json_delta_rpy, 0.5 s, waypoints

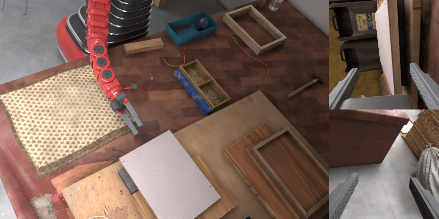R 454 -46 79, 49 68 -55, 87 -40 28, 80. L 280 777 110, -3 99 -15, 0 -15 -99, 80. Camera 624 1158 1042, -43 -36 -83, -81 55 19

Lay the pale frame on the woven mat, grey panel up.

{"right": {"position": {"x": 0.0, "y": 0.2, "z": -0.4}}, "left": {"position": {"x": -1.9, "y": 85.7, "z": -13.5}, "rotation": {"roll": -0.3, "pitch": -0.3, "yaw": -0.2}}}
